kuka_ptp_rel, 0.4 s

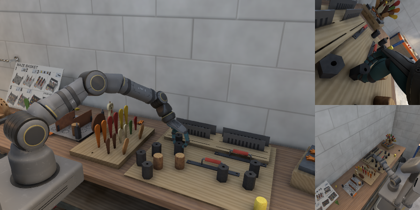R joints 16 62 -17 60 -27 52 90, 536 -333 70, 0 0 -100, -14 -99 0, 35, tips 13 14 105, 18 61 106, 3 61 105. Torso joints 585. Base. Camera -413 -654 657, 84 38 -38, 42 -91 1

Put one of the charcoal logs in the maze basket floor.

PTP_REL {A1 0.24, A2 -7.91, A3 0.43, A4 0.80, A5 0.51, A6 4.57, A7 -6.19}
GRIP(18.9)
SET_thumb({thumb_x 0.2, thumb_y 4.0, thumb_z -1.5})
SET_index({index_x -0.6, index_y -4.3, index_z -0.9})
SET_middle({middle_x 0.0, middle_y -1.6, middle_z -0.1})
